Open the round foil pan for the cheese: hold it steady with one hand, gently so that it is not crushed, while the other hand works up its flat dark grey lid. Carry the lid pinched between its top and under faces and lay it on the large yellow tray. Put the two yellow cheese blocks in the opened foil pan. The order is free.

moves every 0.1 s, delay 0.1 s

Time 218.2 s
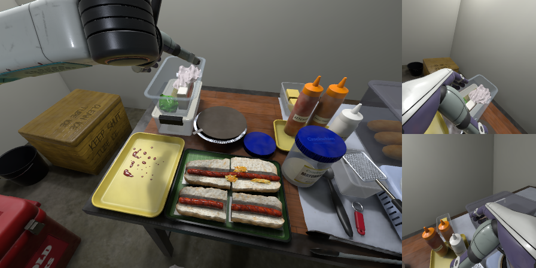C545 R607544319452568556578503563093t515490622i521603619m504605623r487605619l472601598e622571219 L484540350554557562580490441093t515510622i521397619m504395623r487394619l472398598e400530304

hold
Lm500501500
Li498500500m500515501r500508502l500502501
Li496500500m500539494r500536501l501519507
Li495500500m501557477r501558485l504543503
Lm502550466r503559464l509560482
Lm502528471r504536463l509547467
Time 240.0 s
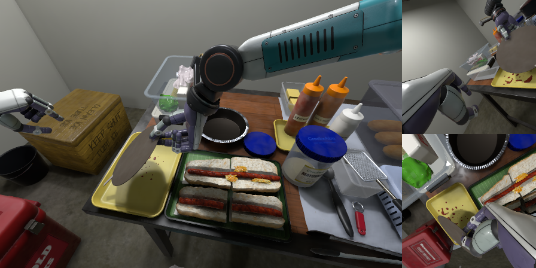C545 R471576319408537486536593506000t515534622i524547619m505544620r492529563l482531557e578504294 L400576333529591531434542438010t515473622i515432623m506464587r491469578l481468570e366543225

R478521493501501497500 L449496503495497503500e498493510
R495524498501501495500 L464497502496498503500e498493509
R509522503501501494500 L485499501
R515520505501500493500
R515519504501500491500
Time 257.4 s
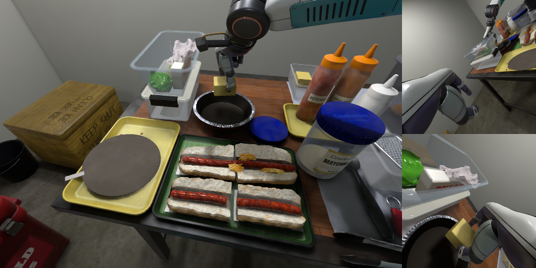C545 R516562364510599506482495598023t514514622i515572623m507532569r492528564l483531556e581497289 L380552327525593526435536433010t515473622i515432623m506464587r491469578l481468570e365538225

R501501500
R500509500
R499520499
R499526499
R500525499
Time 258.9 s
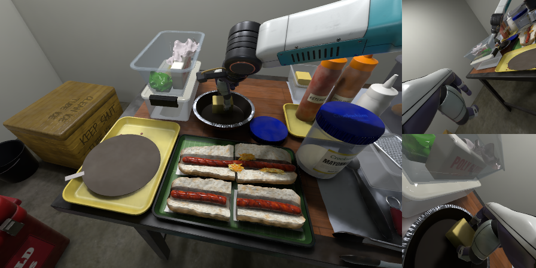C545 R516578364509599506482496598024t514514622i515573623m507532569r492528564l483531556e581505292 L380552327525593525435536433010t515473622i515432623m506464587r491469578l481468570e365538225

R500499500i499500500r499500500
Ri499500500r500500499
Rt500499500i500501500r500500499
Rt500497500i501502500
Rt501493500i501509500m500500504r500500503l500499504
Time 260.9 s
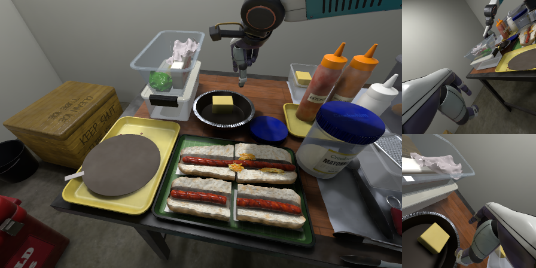C545 R528559368510599505497495600037t515508622i515586623m506536587r492531579l482532570e584496287 L380552327525593526435536433010t515473622i515432623m506464587r491469578l481468570e365538225

R545494517501518500500
R542495517502518501500
R538498517503518501500
R535500516504518501500
R532500515505518502500e498503503
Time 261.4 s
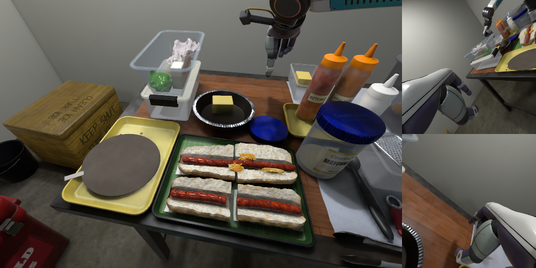C545 R553557379509599505535492594037t515508622i515586623m506536587r492531579l482532570e588498286 L380552327525593525435536433010t515473622i515432623m506464587r491469578l481468570e365538225

R530501515505518502500e495502504
R528501515505518502500
R528502515505517502500
R529502515505517502500
R528502515505518502500
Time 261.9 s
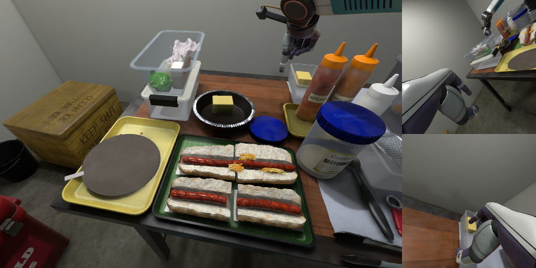C545 R569558388507599511564487576037t515508622i515586623m506536587r492531579l482532570e585501289 L380552327525593526435536433010t515473622i515432623m506464587r491469578l481468570e365538225

R528502516505518502500
R528501516505517502500
R528502515505517502500
R528502515505518502500
R528502516505518502500
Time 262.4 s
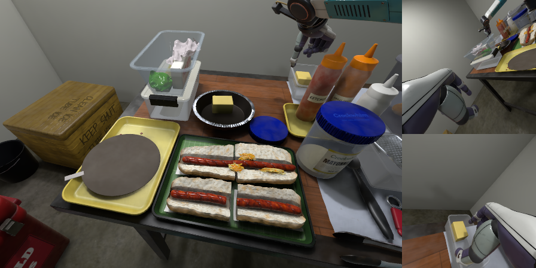C545 R582559396507598516584486552037t515508622i515586623m506536587r492531579l482532570e580507293 L380552327525593526435536433010t515473622i515432623m506464587r491469578l481468570e365538225

R527504515505517502500
R521514511504513501500
R513521507503509500500
R506516504
hold
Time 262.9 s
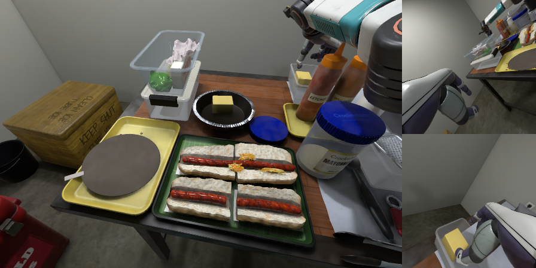C545 R594566402508597521595486529037t515508622i515586623m506536587r492531579l482532570e562523301 L380552327525594525435535433010t515473622i515432623m506464587r491469578l481468570e365538225

hold
hold
R500509500t500499500i500502500
R499519499
R500522500i500501500
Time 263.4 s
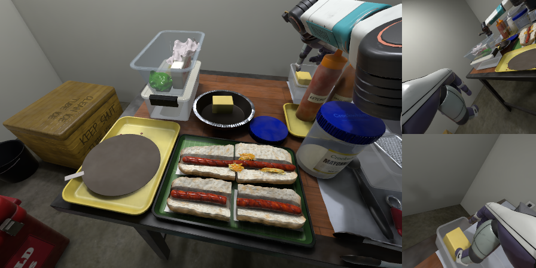C545 R593570402509597521594485529038t515508622i515587623m506536587r492531579l482532570e562525301 L380552327525593525435536433010t515473622i515432623m506464587r491469578l481468570e365538225

R500519500
R498516500
R500514499
R500517500t500498500
R500519501t499497500
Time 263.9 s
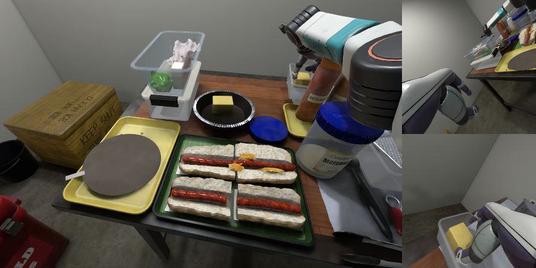C545 R594577402508597521595486529038t515509622i515587623m506536587r492531579l482532570e562528302 L380552327525593526435536433010t515473622i515432623m506464587r491469578l481468570e366538225

hold
R499503499
hold
Rt502496499
Rt501499499i499498500
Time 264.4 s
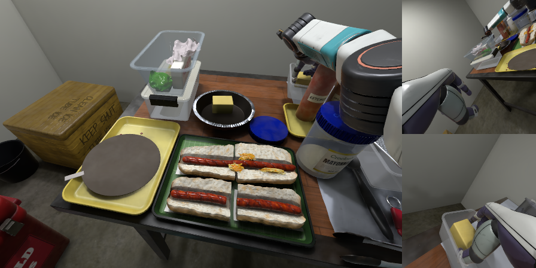C545 R594579402509597521594484529037t514509622i515587623m506536587r492531578l482532570e560531302 L380552327525593526435536433010t515473622i515432623m506464587r491469578l481468570e365538225

Rt501499500i500494500
Rt501496500i500491500
Rt501501500i500497500r500500499
Rt502510500i501493501m500499497r500500497l501500497
Rt502517498i501487500m500498496r500499496l502499496
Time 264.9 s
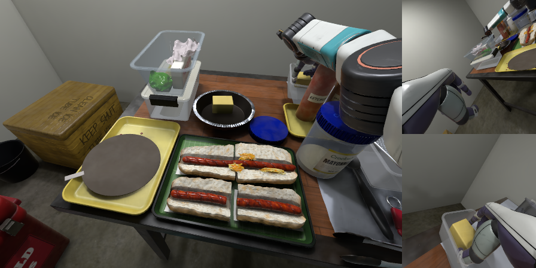C545 R593579402509597521594485529033t515511622i515582623m506536586r491531577l482532569e560531302 L380552327525593526435536433010t515473622i515432623m506464587r491469578l481468570e365538225

Ri501485500m500498496r500499496
Rt500518497i501481499m500498496r500499496l502499496
Rt500518497m500498496r500499496l501499496
Rm500499496r500499496l501499496
Rm500499496r500499496l501500496
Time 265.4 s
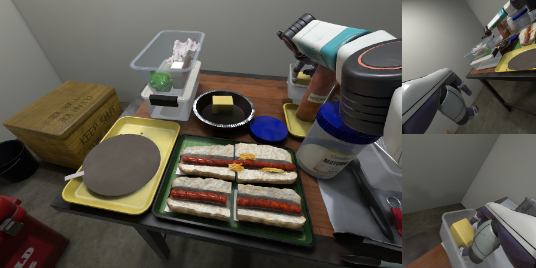C545 R593579402509597521594485529028t515513622i515580623m507533579r492529572l483530562e561531302 L380552327525593526435536433010t515473622i515432623m506464587r491469578l481468570e365538225

R500500500m500499496r500499496
R500495500i502482499m500499496r500499496l500500498
R500489500m500499496r500499496l500500498
R501483500t500519496i502483498m500500497r500500496
R501480500
R500476499t502518496m500501498l500501499
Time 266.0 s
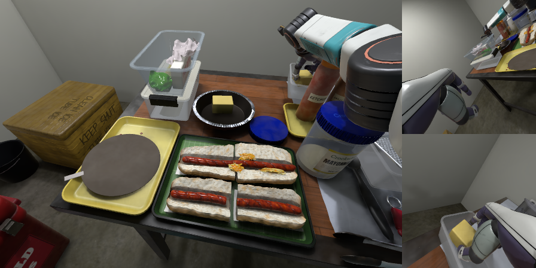C545 R593576402509597521594485529024t514515622i515577623m507531573r492528567l483530558e561529301 L380552327525593525435536433010t515473622i515432623m506464587r491469578l481468570e365538225

R500472499
R501468499m500501498r500501498
R499470499
R499482500t503516497r500501498 L500500500
R500493500e486503503
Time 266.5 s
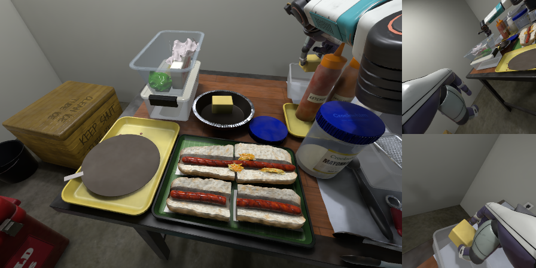C545 R593561402509597521594485529024t513516621i516578623m507533570r492529565l483531556e562521301 L380552327525593525435536433010t515473622i515432623m506464587r491469578l481468570e365538225

Re494501501 L500500499
R499500499
R502499498 L500499499
hold
R500499500
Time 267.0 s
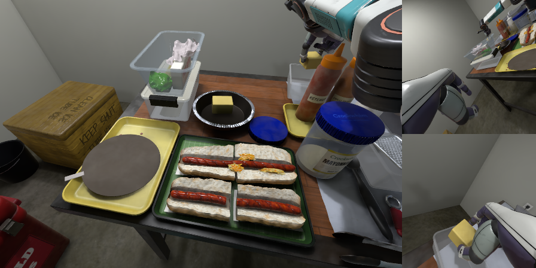C545 R593560402509597521594485529024t514516622i516577623m507533570r492529564l483531556e560521301 L380552327525593526435536433010t515473622i515432623m506464587r491469578l481468570e365538225

R499499500
R500499499 L500499499
R501498498
hold
Re480509504
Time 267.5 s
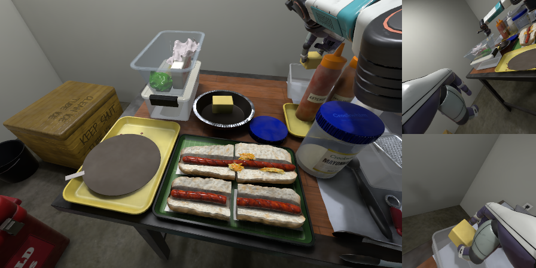C545 R594560402509597521594485529024t514516622i516577623m507533570r492529564l483531556e561521301 L380552327525593526435536433010t515473622i515432623m506464587r491469578l481468570e365538225

R499500500 L500500500
Rt504517497e494504502
R501498499
hold
Re509498499
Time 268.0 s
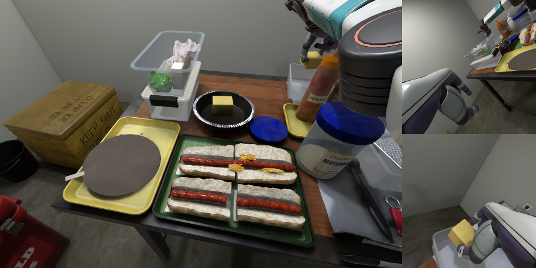C545 R594560402509597521594485529024t515516622i516577623m507533570r492529564l483531556e556523302 L380552327525593526435536433010t515473622i515432623m506464587r491469578l481468570e365538225

hold
hold
Rt501517497
R499499500
hold
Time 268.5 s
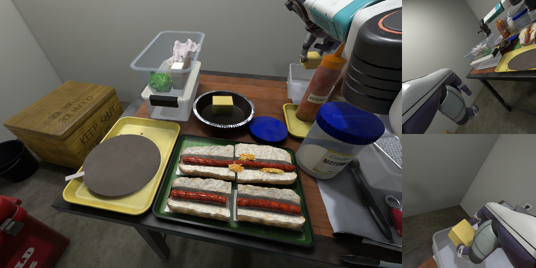C545 R594560402509597521594485529024t516516622i516577623m507533570r492529564l483531556e558522302 L380553327525593525435536433010t515473622i515432623m506464587r491469578l481468570e365538225

R499498500500499500500
R494498498500496500500
R491498494500495500500
R493498490500494500500
R490498492500494500500
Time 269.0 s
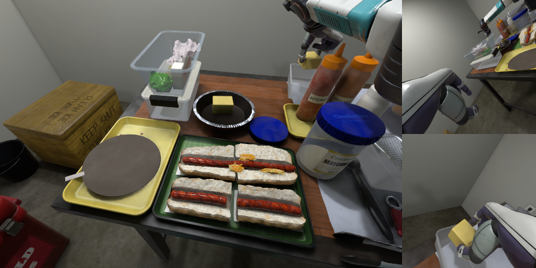C545 R591560401508597521593485533024t515516622i516577623m507533570r492529564l483531556e569518299 L380553327525593525435535433010t515473622i515432623m506464587r491469578l481468570e365538225

R490498494500494501500 L499500500
R488498492500492501500
R480497487500487500500
R473497483500483500500
R471497482500482501500e526487484
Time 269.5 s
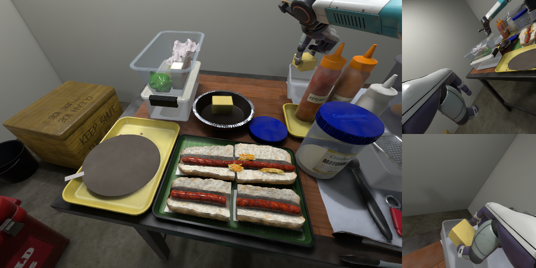C545 R584559397505597523586484548024t515516622i516577623m507533570r492529564l483531556e583513293 L380553327525593525435536433010t515473622i515432623m506464587r491469578l481468570e365538225

R471496482500482501500
R470496482499482500500
R470497483499481500500
R471497483500481501500
R471497483500482501500
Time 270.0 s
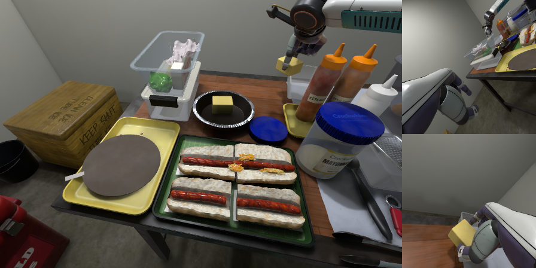C545 R566558386496597523562484577024t515516622i516577623m507533570r492529564l483531556e596509284 L380553327525593525435536433010t515473622i515432623m506464587r491469578l481468570e365538225

R471496482500482500500
R469497482500482500500e509494491
R469499480499482501500
R467500477499482501500
R465501475500482500500
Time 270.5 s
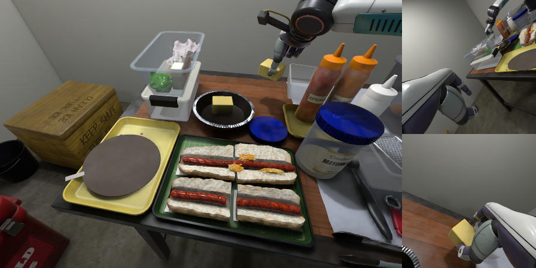C545 R551557377489597521536485592024t515516622i516577623m507533570r492529564l483531556e600507281 L380553327525593525435536433010t515473622i515432623m506464587r491469578l481468570e365538225

R463503473500482500500
R463505471500483500500e505501496
R464506469500484501500e502499498
R464507468500485500500
R464507468499485500500
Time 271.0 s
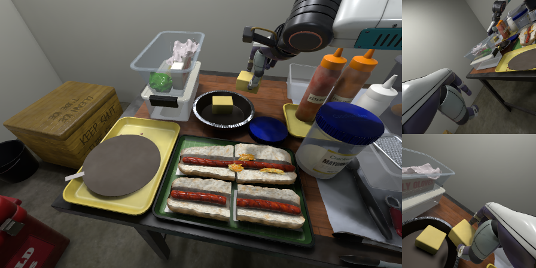C545 R531560362483597516505484599024t515516622i516577623m507533570r492529564l483531556e603508279 L380553327525593525435535433010t515473622i515432623m506464587r491469578l481468570e365538225

R463507469499485501500
R469506474500488501500e495499504
R483503486500494500500e498499502
R496500496e499500501
hold
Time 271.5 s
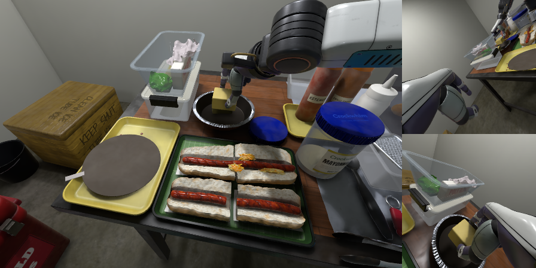C545 R514563348480597512483484597024t515516622i516577623m507533570r492529564l483531556e602508280 L380553327525593526435536433010t515473622i515432623m506464587r491469578l481468570e365538225

hold
R499509502497499501500
R499520503494499501500
R500526503494500501500
R500524501
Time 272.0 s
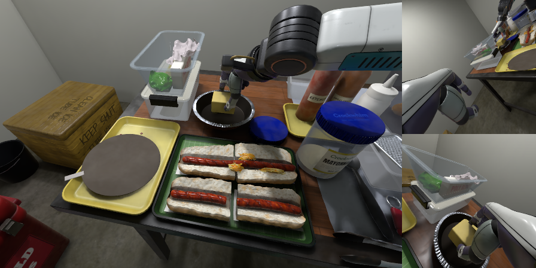C545 R514569348479598506482490598024t515516622i516577623m507533570r492529564l483531556e600512282 L380552327525594525435535433010t515473622i515432623m506464587r491469578l481468570e365538225

R500519500e497509504
R500515500
R500510499
R500507499
R500503500
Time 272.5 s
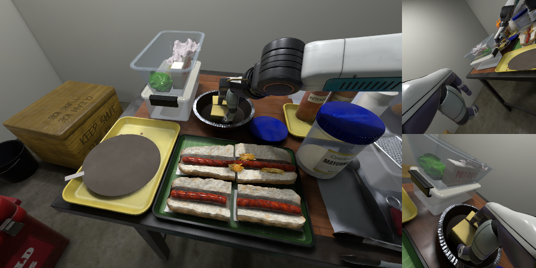C545 R514578348479598505483491598024t515516622i516577623m507533570r492529564l483531556e600516283 L380552327525593526435536433010t515473622i515432623m506464587r491469578l481468570e365538225

R500501500
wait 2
Rt500509499i500492500
Rt499500500i500499500r501500500
R500499500t500499500i500501500r500500501
Rr499500500
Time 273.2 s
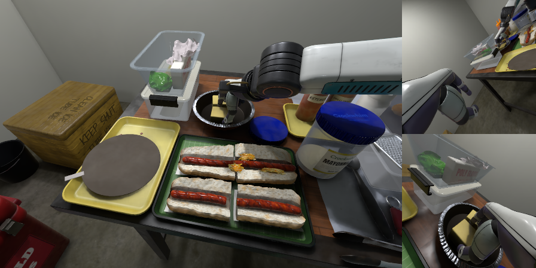C545 R514579348479598505483491598026t515514622i515579623m507533570r493529564l483531556e600516283 L380552327525593525435536433010t515473622i515432623m506464587r491469578l481468570e365538225

Rt500499500r499500500
Rt500499500i500501500
Rt500497500i500503500
Rt500496500i500504500
hold
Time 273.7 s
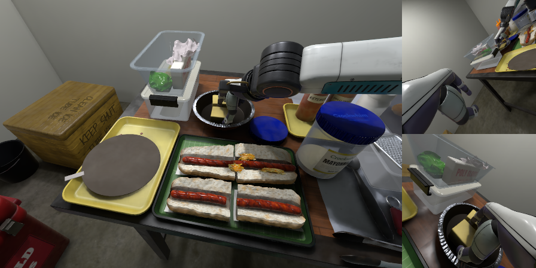C545 R514579349479598505483491598029t515513622i515581623m507533570r492529565l483531557e600516283 L380552327525593525435536433010t515473622i515432623m506464587r491469578l481468570e365538225

hold
Rt500497500
Ri501501500
R500499500t501496500
hold
R500494500t500497499
R500485499i500503499
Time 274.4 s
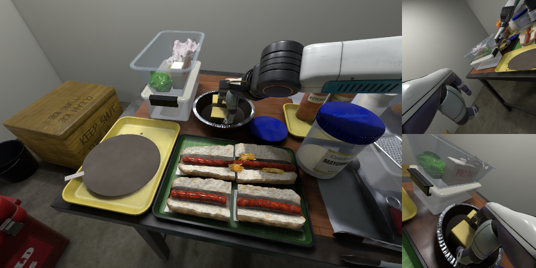C545 R514578349479598505483491598031t515510622i516581623m507533570r492529565l483531557e600516283 L380552327525593525435535433010t515473622i515432623m506464587r491469578l481468570e365538225

R501475500t500499500
R501469500t500503501i499501500m500500502r500500501l500500501e501482495
R505465501502500500500m500501508r500500505l500500506e503479492
R511462502504500500500t500503500m500501511r500499506l500499507
R520461504507500501500m500502511r499502508l500500506
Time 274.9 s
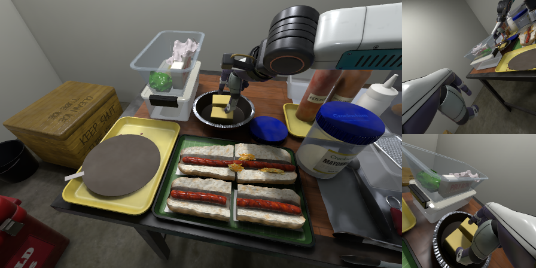C545 R515565349479597506483490598033t515511622i515584623m507533573r492529567l483531558e601509281 L380552327525593525435536433010t515473622i515432623m506464587r491469578l481468570e365538225

R530462507511500502500m500503508r499502506l500500505
R535462508513500503500r499502505l500500505e525497472
R536463508513500503500m500501503r500501503l500500504e525498470
R527471506511500502500r500501502l500501502e518499477
R513488503l500501502e508502490
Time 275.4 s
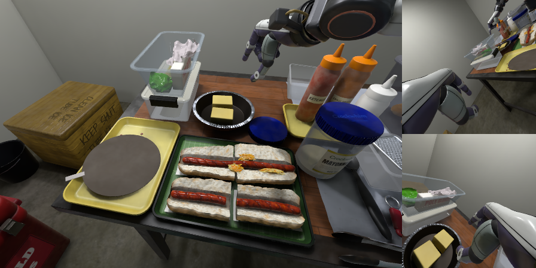C545 R532543354475593527484468593032t515512622i515583623m507536586r491531577l482530568e614506266 L380553327525593526435536433010t515473622i515432623m506464587r491469578l481468570e365538225

R503497501r500500501
Rl500501502
hold
R500500500 L501500501500500500500
R501500500l500501501 L501500501
